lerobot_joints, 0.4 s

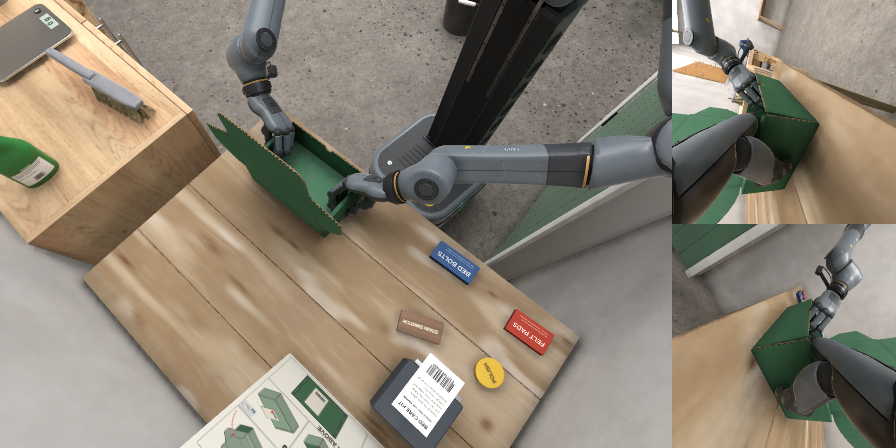R joints 43 50 -60 82 113 -35 -105, 621 -132 23, 53 19 -83, -21 97 9, 5, tips 16 41 121, 25 63 123, 6 63 124, -14 63 121. L joints 41 56 -76 100 30 -15 -11, 584 106 31, 56 3 -83, -12 99 -5, 5, tips 16 -46 121, 26 -68 124, 6 -68 124, -15 -68 120. Torso joints 711. Base. Camera 783 318 754, -20 -27 -94, -76 65 -2
{"right_j1.pos": 42.9, "right_j2.pos": 50.5, "right_j3.pos": -59.9, "right_j4.pos": 82.0, "right_j5.pos": 112.5, "right_j6.pos": -34.8, "right_j7.pos": -104.7, "right_grip.pos": 5, "right_thumb_x.pos": 16.1, "right_thumb_y.pos": 41.5, "right_thumb_z.pos": 121.3, "right_index_x.pos": 25.0, "right_index_y.pos": 62.7, "right_index_z.pos": 123.4, "right_middle_x.pos": 5.6, "right_middle_y.pos": 62.7, "right_middle_z.pos": 124.3, "right_ring_x.pos": -14.0, "right_ring_y.pos": 63.0, "right_ring_z.pos": 121.4, "left_j1.pos": 40.6, "left_j2.pos": 56.1, "left_j3.pos": -76.4, "left_j4.pos": 100.1, "left_j5.pos": 29.5, "left_j6.pos": -15.4, "left_j7.pos": -11.4, "left_grip.pos": 6, "left_thumb_x.pos": 16.2, "left_thumb_y.pos": -46.4, "left_thumb_z.pos": 121.5, "left_index_x.pos": 25.5, "left_index_y.pos": -68.4, "left_index_z.pos": 123.6, "left_middle_x.pos": 5.6, "left_middle_y.pos": -67.9, "left_middle_z.pos": 123.6, "left_ring_x.pos": -14.5, "left_ring_y.pos": -68.1, "left_ring_z.pos": 119.6, "t1.pos": 710.9, "forward.pos": 0.0, "left.pos": 0.0, "turn_left.pos": 0.0}

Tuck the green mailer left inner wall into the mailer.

{"right_j1.pos": 41.2, "right_j2.pos": 48.7, "right_j3.pos": -58.8, "right_j4.pos": 79.1, "right_j5.pos": 113.3, "right_j6.pos": -35.0, "right_j7.pos": -109.2, "right_grip.pos": 1, "right_thumb_x.pos": 18.3, "right_thumb_y.pos": 50.7, "right_thumb_z.pos": 117.9, "right_index_x.pos": 24.8, "right_index_y.pos": 58.2, "right_index_z.pos": 122.2, "right_middle_x.pos": 5.6, "right_middle_y.pos": 57.7, "right_middle_z.pos": 122.7, "right_ring_x.pos": -13.8, "right_ring_y.pos": 59.7, "right_ring_z.pos": 120.5, "left_j1.pos": 38.3, "left_j2.pos": 55.1, "left_j3.pos": -74.7, "left_j4.pos": 99.1, "left_j5.pos": 25.7, "left_j6.pos": -16.2, "left_j7.pos": -10.8, "left_grip.pos": 0, "left_thumb_x.pos": 17.5, "left_thumb_y.pos": -51.1, "left_thumb_z.pos": 119.5, "left_index_x.pos": 26.5, "left_index_y.pos": -65.7, "left_index_z.pos": 123.6, "left_middle_x.pos": 5.6, "left_middle_y.pos": -62.0, "left_middle_z.pos": 121.6, "left_ring_x.pos": -14.6, "left_ring_y.pos": -63.7, "left_ring_z.pos": 118.6, "t1.pos": 710.2, "forward.pos": 0.0, "left.pos": 0.0, "turn_left.pos": 0.0}
